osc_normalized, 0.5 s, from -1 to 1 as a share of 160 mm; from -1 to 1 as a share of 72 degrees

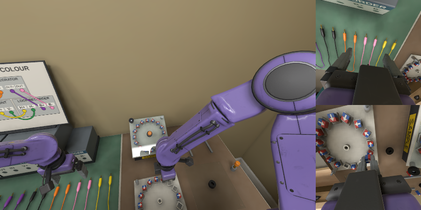R 354 -94 70, 0 1 -100, 100 0 0, 15. L 409 280 122, 0 0 -100, 0 -100 0, 94. Base. Camera 134 -18 653, 77 -16 -62, -20 -98 0

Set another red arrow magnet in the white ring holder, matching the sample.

[-0.024, -0.054, -0.090, -0.001, -0.002, -0.004, 1.00, 0.000, 0.000, 0.000, 0.000, 0.000, 0.000, -1.00, 0.000, 0.000, 0.000]
